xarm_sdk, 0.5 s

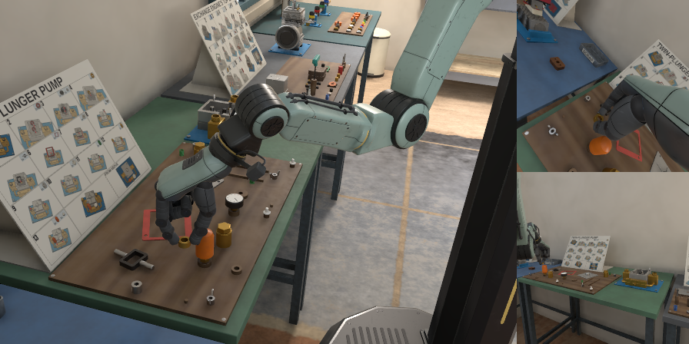R 606 316 900, 1 0 -100, 100 8 1, 6, tips 20 38 149, 21 73 150, 8 54 76, -13 52 68. Base. Camera 496 1088 1458, -2 -88 -48, -100 -1 6
arm.set_servo_cartesian([605.5, 315.6, 899.7, 179.6, -0.2, 94.4])
arm.set_gripper_position(46)
arm.move_thumb(20.0, 38.0, 148.8)
arm.move_index(21.3, 73.1, 149.8)
arm.move_middle(8.4, 53.7, 75.9)
arm.move_ring(-13.5, 52.2, 67.7)
base.move(0.0, 0.0, 0.0)

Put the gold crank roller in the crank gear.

arm.set_servo_cartesian([602.1, 227.2, 939.0, 180.0, -0.1, 95.3])
arm.set_gripper_position(0)
arm.move_thumb(20.9, 51.0, 145.0)
arm.move_index(23.2, 60.0, 145.4)
arm.move_middle(8.3, 53.8, 76.3)
arm.move_ring(-13.5, 52.3, 67.7)
base.move(0.2, 0.0, 0.0)
